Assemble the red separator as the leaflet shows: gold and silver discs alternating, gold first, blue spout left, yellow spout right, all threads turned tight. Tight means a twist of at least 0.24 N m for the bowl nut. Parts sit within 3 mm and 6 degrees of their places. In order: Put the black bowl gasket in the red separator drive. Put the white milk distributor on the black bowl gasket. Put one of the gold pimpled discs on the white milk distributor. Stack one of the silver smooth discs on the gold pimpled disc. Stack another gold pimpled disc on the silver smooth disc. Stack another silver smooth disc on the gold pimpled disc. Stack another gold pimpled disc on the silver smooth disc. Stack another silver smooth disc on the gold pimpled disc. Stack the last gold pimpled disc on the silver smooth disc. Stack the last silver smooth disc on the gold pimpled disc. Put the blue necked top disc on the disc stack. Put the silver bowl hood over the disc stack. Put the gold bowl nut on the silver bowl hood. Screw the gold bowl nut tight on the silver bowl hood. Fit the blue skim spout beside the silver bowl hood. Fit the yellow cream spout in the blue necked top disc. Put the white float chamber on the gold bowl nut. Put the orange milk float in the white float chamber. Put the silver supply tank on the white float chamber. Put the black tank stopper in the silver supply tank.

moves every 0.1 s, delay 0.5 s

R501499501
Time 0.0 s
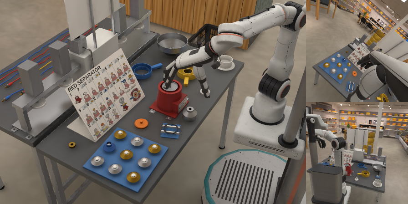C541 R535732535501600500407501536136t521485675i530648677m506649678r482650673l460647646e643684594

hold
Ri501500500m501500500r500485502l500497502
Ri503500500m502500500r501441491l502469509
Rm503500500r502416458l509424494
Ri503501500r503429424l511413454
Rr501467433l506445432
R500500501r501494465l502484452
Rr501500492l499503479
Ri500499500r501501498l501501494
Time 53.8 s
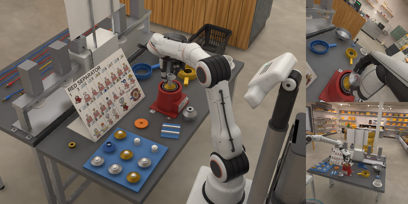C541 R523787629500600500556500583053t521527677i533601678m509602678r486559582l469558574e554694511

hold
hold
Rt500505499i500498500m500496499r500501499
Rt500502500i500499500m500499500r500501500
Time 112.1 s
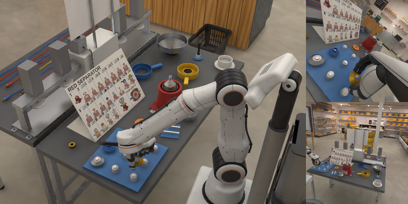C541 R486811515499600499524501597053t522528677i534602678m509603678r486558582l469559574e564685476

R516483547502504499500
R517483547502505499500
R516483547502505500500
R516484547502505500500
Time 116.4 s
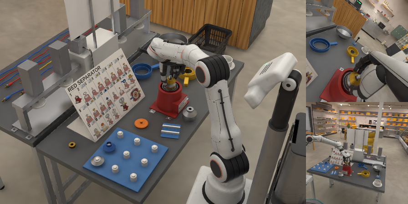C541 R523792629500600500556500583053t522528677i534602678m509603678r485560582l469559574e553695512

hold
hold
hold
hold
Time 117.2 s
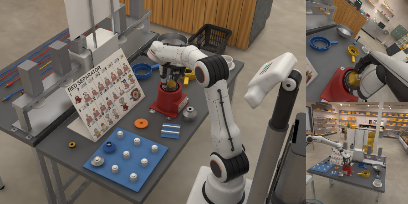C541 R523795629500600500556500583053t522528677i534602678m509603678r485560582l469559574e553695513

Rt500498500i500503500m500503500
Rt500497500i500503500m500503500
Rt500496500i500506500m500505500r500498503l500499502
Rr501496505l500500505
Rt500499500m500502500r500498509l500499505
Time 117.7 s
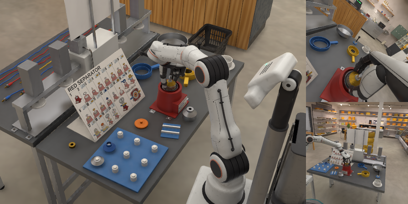C541 R523795629500600500556500583055t522526677i534602678m509604679r485560582l469559574e553695513

hold
Rr500501505l500499502
Rm500500499r500500503l500500502
R501491499l500500502
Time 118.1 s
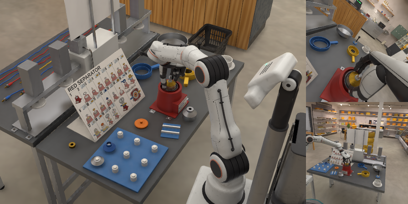C541 R523795629500600500556500583064t522523677i534608678m509609679r486558583l469558575e553695513

R500476499r500500502l501500502
R496463493500499500500l501500502
R488457484500496500500
R480464474500493500500l500499502
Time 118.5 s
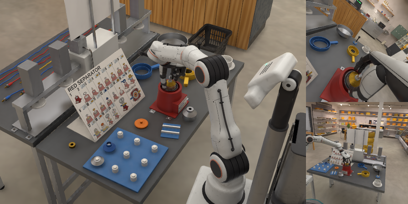C541 R523795629500600500556500583066t522523677i534610678m509610678r486557592l469557580e553695513

R473477465500491499500
R469492460499490499500
R467502459499489500500l501499501
R467509459499489501500
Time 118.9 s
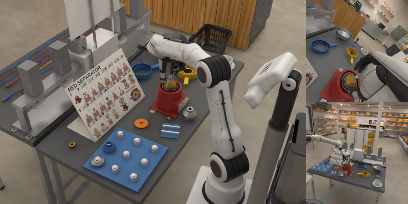C541 R522784627500600500555500584066t522523677i534610678m509610678r486557594l469557582e554693510

R467512459499489501500
R468514460499489500500
R468515460499489500500
R468516460499490501500
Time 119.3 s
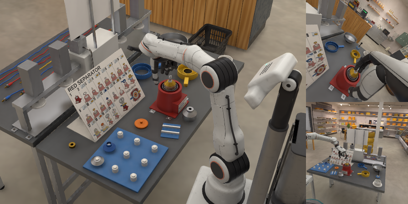C541 R510776612501600501543499590066t522523677i534610678m509610678r486557594l469556584e557689499

R468516459499489501500
R469516460499489501500
R468516460499489501500
R468517460499490501500
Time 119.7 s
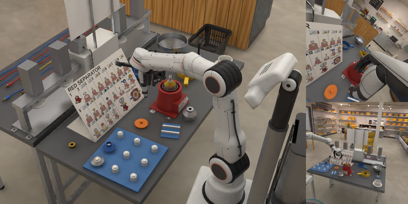C541 R495782594501600501527499596066t522523677i534610678m509610678r486557594l470556585e558687491

R468518460499490501500
R468518460498489501500
R469518461498489501500
R470518461499490501500
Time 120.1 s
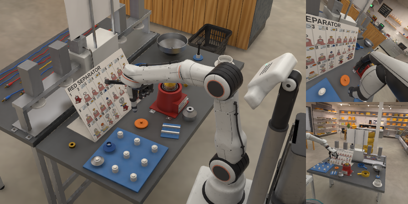C541 R481789577501600501511499599066t522523677i534610678m509610678r486557594l470556585e558686486

R469519461499489501500
R469520461499489501500
R469522461499490501500
R470522462499490501500
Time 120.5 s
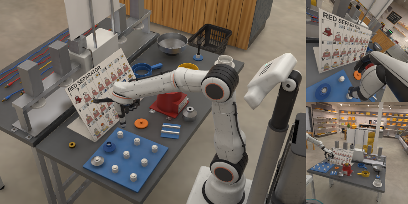C541 R467796560501600501496499600066t522523677i534610678m509610678r486557594l470556585e556686484

R471523464499490501500
R475523468499491501500
R480521474499493501500
R488514485499496501500
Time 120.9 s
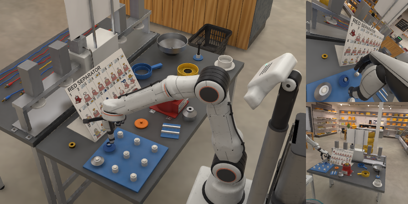C541 R454805542501600501480499598066t522523677i534610678m509610678r486557594l470556585e550688483

R495506494499498501500
R500501499
hold
hold
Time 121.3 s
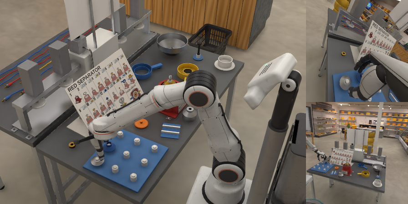C541 R442815527501600501467499594066t522523677i534610678m509610678r486557594l470556585e540691482

hold
hold
hold
hold
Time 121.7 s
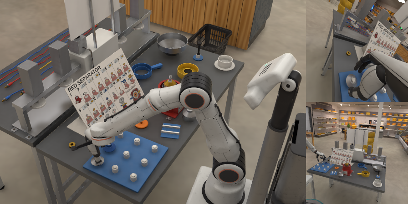C541 R439818525500600500464500593066t522523677i534610678m509610678r486557594l470556585e537692481

hold
R501499501
hold
R501499501
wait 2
R502511501
R502523501
R502523501
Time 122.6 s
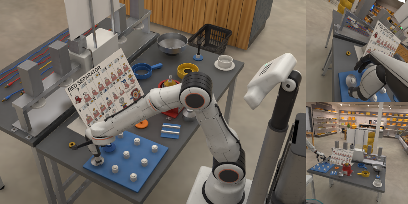C541 R439818525500600500464500593066t522523677i534610678m509610678r486557594l470556585e537692481

R501515500
R501507500
hold
hold
Rt500504499i500497500m500498500
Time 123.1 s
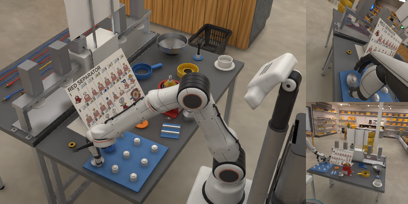C541 R440823525500600500464500593066t522523677i534610678m509610678r486557594l470556585e534693482

Rt500506499i500495500m500496500
Ri500495500m500496500
Rt500504500i500495500m500496500
Rt500503500i500495500m500496500
Rt500498500i500495500m500496500
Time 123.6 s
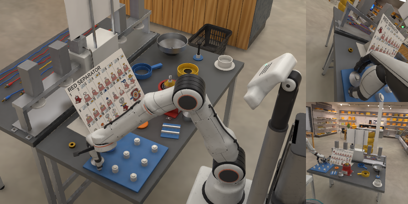C541 R440827525500600500464500593066t522523677i534610678m509610678r486557594l470556585e532695482

Rt500502500i499499500m499500500r500500499l500500499
Rt500506499i499499499m500499499r500500496l500500496
Rt500508499l501500496
Rt500507499i500497499m500498499r500500496l501501496
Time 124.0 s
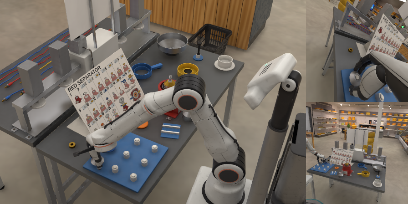C541 R440827525500600500464500593055t522528676i534604678m509606678r486557594l470556585e532695482

Rm500497500r500500496l501501496
Rr500500496
Rr500501496l500501497
R502497500r500501496l500501497
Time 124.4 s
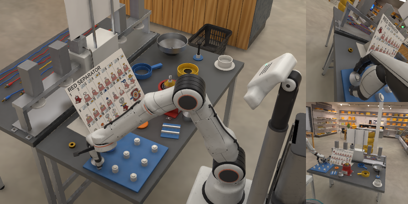C541 R440827525500600500464500593054t522528676i533603678m509605677r486557592l470556582e532695482

R502488501
R503478503r499501497l500501498
R510470512500503500500
R519468522500506500500r499502498
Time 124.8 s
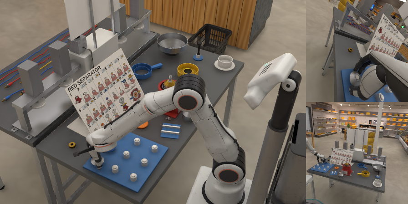C541 R440827525500600500464500593054t521529676i534603678m509605678r486557587l470557578e532695482

R526469531500508500500
R529472535499509500500
R530476536500510499500
R531478537500510499500
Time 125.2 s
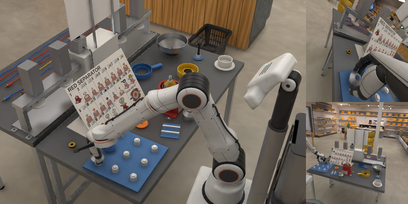C541 R441821526500600500465500594054t521529676i534603678m509605678r486558583l469558575e535693482

R531480537500510499500
R531480538501511499500
R531480539501511499500
R531482538501510499500
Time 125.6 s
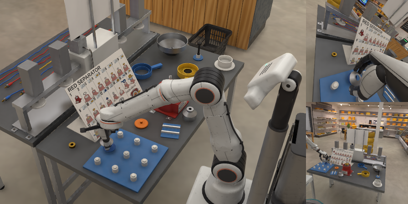C541 R451808540499600499477500597053t521529676i534603678m509605678r485559582l469559574e546689483

R532483538501510499500
R532483538501511499500
R532482539501511500500
R532483539501511499500
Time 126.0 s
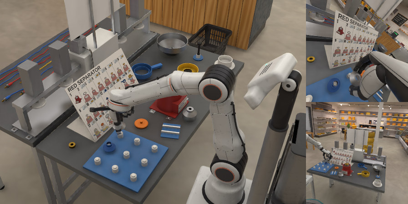C541 R465799556500600499492501600053t521529676i534603678m509605678r485559582l469559574e553687484

R532483538501510499500
R532484538501510499500
R531484538501511499500
R531485539501511499500
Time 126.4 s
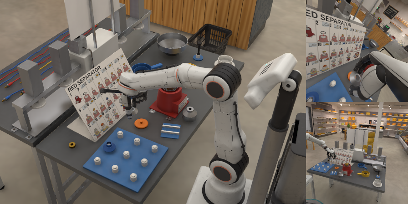C541 R478792573499600499508501600053t521529676i534603678m509605678r485559582l469559574e557686486

R532485539501510499500
R532486539501510499500
R532487539501511499500
R532490539502511499500
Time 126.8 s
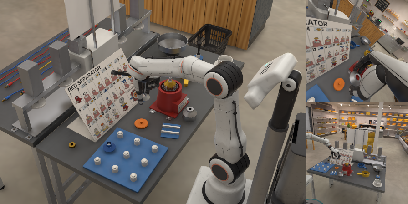C541 R492785590499600499523501597053t521529676i534603678m509605678r485559582l469559574e559686488

R533495540502511499500
R531501538501510499500
R526506531501509499500
R519509522501507499500
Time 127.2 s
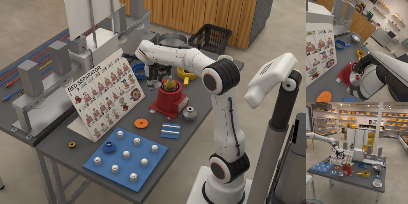C541 R506778607499600499538502592053t521529676i534603678m509605678r485559582l469559574e558688495

R510506511
R503502503
hold
R499499499501500500500
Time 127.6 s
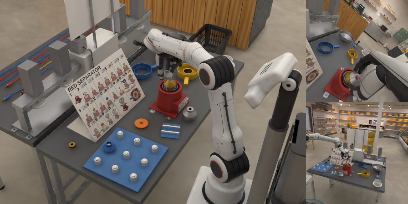C541 R519777624500600499552501585053t521529676i534603678m509605678r485559582l469559574e556691505

hold
hold
hold
hold
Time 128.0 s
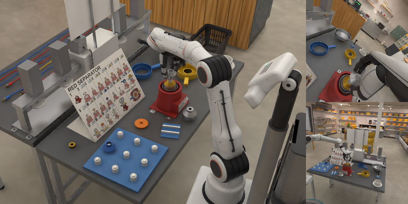C541 R523779629500600499556501583053t521529676i534603678m509605678r485559582l469559574e555693510

hold
R500499498
hold
R500499498
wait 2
R501508499
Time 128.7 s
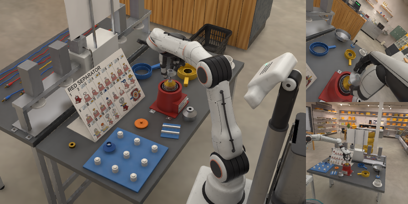C541 R523779629500600500556500583053t521529676i534603678m509605678r485559582l469559574e554693510

R500518499
R500524500
R500522500
R501519499
R500513499
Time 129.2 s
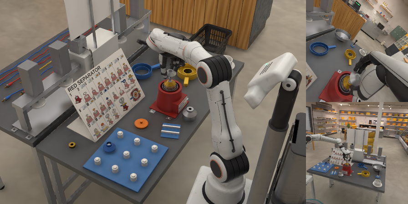C541 R523779628500600500556500583053t521529676i534603678m509605678r485559582l469559574e555693509

R500510499
R500507499
R501503499
hold
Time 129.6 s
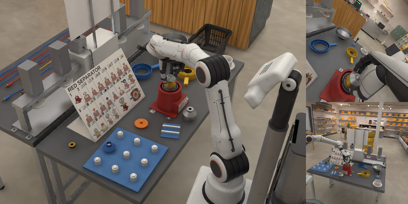C541 R523789629500600499556500583053t521529676i534603678m509605678r485559582l469559574e553694512

hold
R500499499
Rt501504500i500498500m500497499
Rt500501500i500499500m500499500
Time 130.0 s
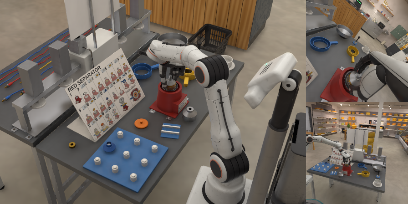C541 R523794629500600500556500583053t521529676i534603678m509605678r485559582l469559574e553695513

Rt500499500i500501500m500501500
Rt500499500m500502500
Rt500498500i500502500m500502500
Rt500498500i500503500m500503500
Rt500497500i500504500m500503500
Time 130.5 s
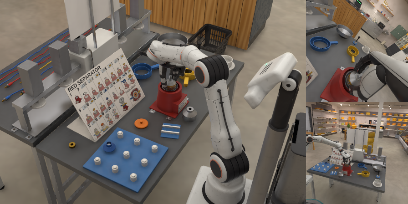C541 R523794629500600500556500583054t521529676i534603678m509605678r485559582l469559574e553695513

Ri500504500r500500504l501498503
Rt500498500r500499505l501497505
Rl500499503
Rr500500503l500499502
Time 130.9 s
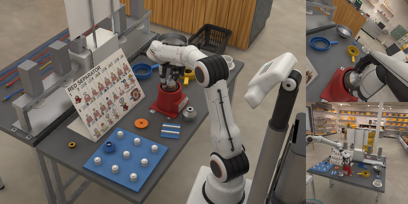C541 R523794629500600500556500583057t521527676i534604678m509606678r485559582l469559574e553695513

Rr500500503l500500502
R500496499
R500484498r500500503l501500502
R499469497500499500500r500500503l501500502
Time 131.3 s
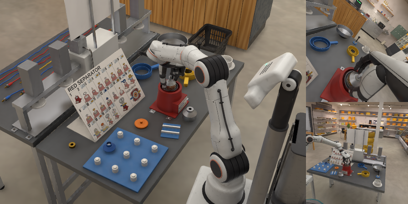C541 R523794629500600500556500583063t521524676i534609678m509609678r486559585l470557577e553695513

R492460489500497500500r500500503l501500502
R483461479500495500500r500500503l500500503
R474472470500492500500r500499502
R469487463500490500500
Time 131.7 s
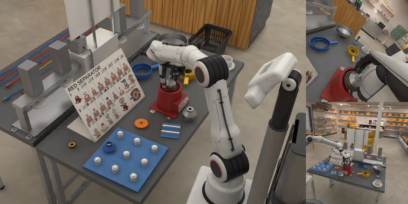C541 R523794629500600500556500583064t521524676i534609678m509609678r486558589l469556580e553695513

R467501460499489500500l501500501
R466509460499489500500
R466514461499490500500
R467516461499489500500
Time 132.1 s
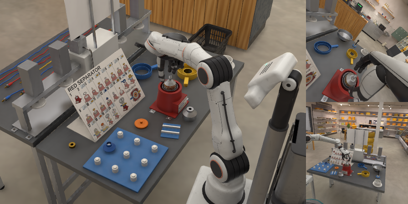C541 R519779624500600500553500585064t521524676i534609678m509609678r486558592l470556583e555692506

R467517462499489501500
R467518462499490501500
R467519462499490501500
R468519462499489501500
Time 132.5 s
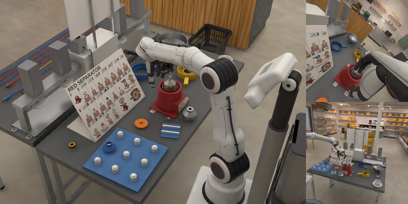C541 R505778608500600501539499592064t521524676i534609678m509609678r486557594l470556585e557688496

R468519463499489501500
R468520463499490501500
R469521462499490501500
R469521463499490501500
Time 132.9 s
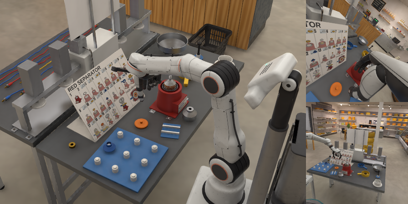C541 R490785591501600501524499597064t521524676i534609678m509609678r486557594l470556585e557687491

R469522464499490501500
R468523464499490501500
R470525464499490500500
R472526466499490501500
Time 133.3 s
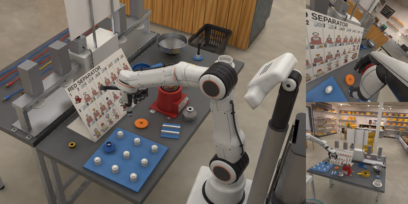C541 R476794575501600501508499600064t521524676i534609678m509609678r486557594l470556585e554687488

R477525473499492501500
R485520481499495501500
R492511490
hold
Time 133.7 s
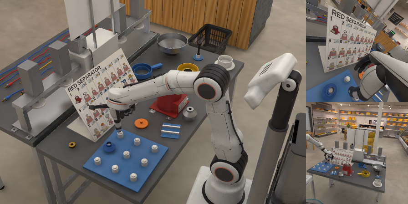C541 R462803559501600501493499600064t521524676i534609678m509609678r486557594l470556585e549688487

hold
hold
hold
hold
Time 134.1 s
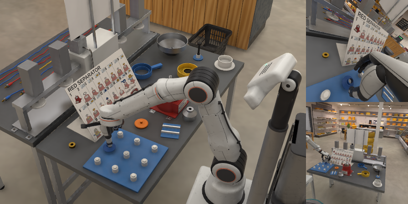C541 R451814546501600501482499598064t521524676i534609678m509609678r486557594l470556585e541691486

hold
hold
hold
R501499501
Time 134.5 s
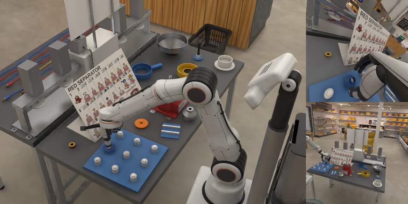C541 R451815546500600500481500598064t521524676i534609678m509609678r486557594l470556585e540691486

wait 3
R502509500
R502519501
R502524501
R501521500
R501517500
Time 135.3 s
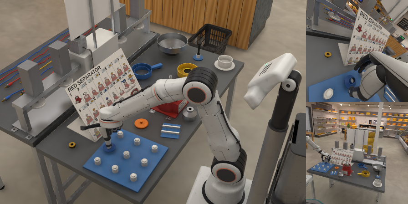C541 R451815546500600500481500598064t521524676i534609678m509609678r486557594l470556585e541691486

R501511500
hold
hold
R501499500
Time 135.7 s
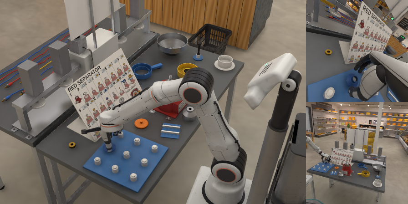C541 R451822546500600500481500598064t521524676i534609678m509609678r486557594l470556585e537693488

hold
Rt500503500i500498500m500497500
Rt500505500i500495500m500495500
Rm500495500
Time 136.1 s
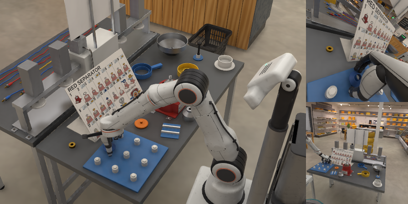C541 R451827546500600500482500598064t521524676i534609678m509609678r486557594l470556585e534694489

Rt500504500i500496500m500495500
Rt500499500i500496500m500499500
Ri500496500
Ri500496500
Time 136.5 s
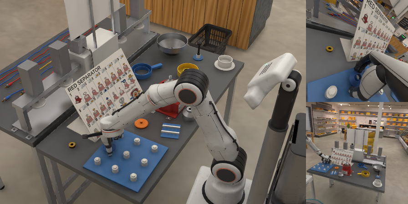C541 R451827546500600500482500598063t521524676i534609678m509609678r486557594l470556585e534694489

Rt500505499i499500500m500498499l500500499
Rt501509499i499500500m500496499r500500496l500500496
Rl501500496
Rt500506500i500498500r500500496l501501496
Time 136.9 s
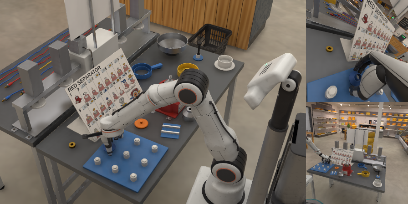C541 R451827546500600500482500598055t521527677i534603678m509604678r486557594l470556585e534694489

Ri500497499r500500496l501501496
Rr500500496
Rr500501496l500501497
Rr500501496l500501497
